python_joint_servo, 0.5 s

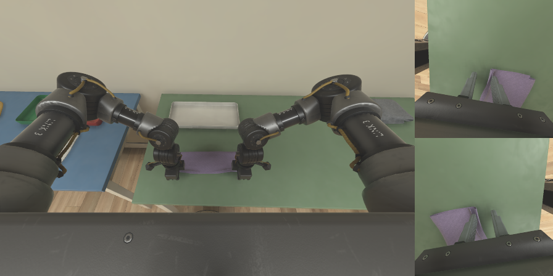R joints 79 17 -121 117 -63 -25 96, 358 -146 28, 0 0 -100, -100 0 0, 32. L joints 79 16 -122 116 -62 -24 98, 357 139 28, 0 0 -100, 100 1 0, 32. Torso joints 818. Base. Head 0 57. Camera 120 0 700, 54 0 -84, 0 -100 0
right.servo_j([1.371, 0.302, -2.108, 2.036, -1.102, -0.431, 1.681])
right.gripper.move(0.032)
left.servo_j([1.386, 0.273, -2.130, 2.031, -1.080, -0.418, 1.710])
left.gripper.move(0.032)
torso.move(0.818)
base.move(0.000, 0.000, 0.000)
head.move(0.000, 1.000)

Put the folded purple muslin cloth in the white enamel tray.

right.servo_j([1.410, 0.307, -2.106, 2.002, -1.086, -0.376, 1.644])
left.servo_j([1.414, 0.285, -2.110, 1.997, -1.082, -0.367, 1.669])
head.move(-0.003, 0.999)
